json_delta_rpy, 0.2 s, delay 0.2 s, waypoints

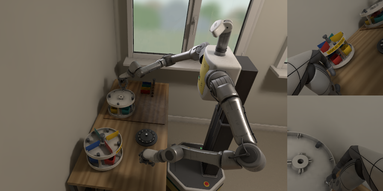R 724 -228 182, 0 -1 -100, 100 0 0, 5, tips 16 36 134, 17 66 135, 7 49 68, -11 46 60. L 440 477 148, 20 -5 -98, -94 27 -21, 12, tips 16 -31 122, 18 -72 124, 7 -47 80, -11 -43 71. Base. Camera 393 1145 1129, 9 -80 -59, -99 -12 2

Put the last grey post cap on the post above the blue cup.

{"right": {"position": {"x": -1.0, "y": -1.3, "z": -2.4}, "rotation": {"roll": 0.1, "pitch": -0.3, "yaw": 0.0}, "grip": 0.00, "thumb": {"thumb_x": 0.9, "thumb_y": 11.3, "thumb_z": -3.1}, "index": {"index_x": 1.5, "index_y": -10.2, "index_z": -3.6}, "middle": {"middle_x": -0.1, "middle_y": 0.0, "middle_z": -0.1}, "ring": {"ring_x": 0.0, "ring_y": -0.5, "ring_z": 0.1}}, "left": {"position": {"x": 0.1, "y": -0.4, "z": 0.3}, "thumb": {"thumb_x": -0.3, "thumb_y": 0.8, "thumb_z": 0.0}, "index": {"index_x": -0.6, "index_y": 1.2, "index_z": 0.0}, "middle": {"middle_x": -0.2, "middle_y": -0.6, "middle_z": -0.3}, "ring": {"ring_x": 0.0, "ring_y": 0.0, "ring_z": -1.1}}, "base": {"forward": -0.2, "left": -0.2, "turn_left": 0.0}}
